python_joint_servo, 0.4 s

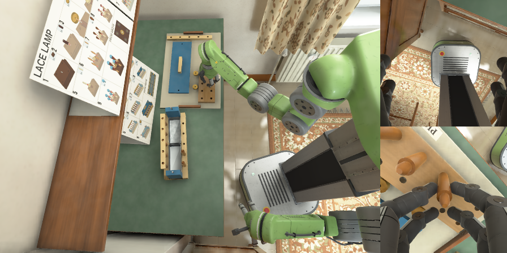R joints 60 -4 62 48 132 133 -46, 327 -591 80, 0 0 -100, -45 89 0, 13, tips 18 -14 147, 18 15 147, -18 12 147, -18 -15 146. L joints -16 -56 95 80 104 165 -150, 373 119 177, 0 0 -100, 0 -100 0, 126, tips 18 74 147, 18 -74 147, -18 -74 147, -18 74 147. Torso joints 749. Base. Camera 513 39 1213, -2 -34 -94, -96 27 -8
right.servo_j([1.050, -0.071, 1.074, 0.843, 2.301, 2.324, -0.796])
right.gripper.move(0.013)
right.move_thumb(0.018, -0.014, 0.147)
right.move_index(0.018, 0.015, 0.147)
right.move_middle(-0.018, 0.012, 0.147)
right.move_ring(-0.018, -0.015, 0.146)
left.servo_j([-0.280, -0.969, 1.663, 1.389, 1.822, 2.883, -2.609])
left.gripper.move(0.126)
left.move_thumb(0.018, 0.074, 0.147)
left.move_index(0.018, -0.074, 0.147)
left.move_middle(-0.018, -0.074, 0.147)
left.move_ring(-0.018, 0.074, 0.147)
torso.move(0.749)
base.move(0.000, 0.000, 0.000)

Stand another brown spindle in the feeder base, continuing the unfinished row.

right.gripper.move(0.015)
right.move_thumb(0.018, -0.015, 0.147)
right.move_index(0.018, 0.016, 0.146)
right.move_middle(-0.018, 0.005, 0.146)
right.move_ring(-0.018, -0.006, 0.147)
left.servo_j([-0.280, -0.970, 1.663, 1.390, 1.822, 2.883, -2.609])
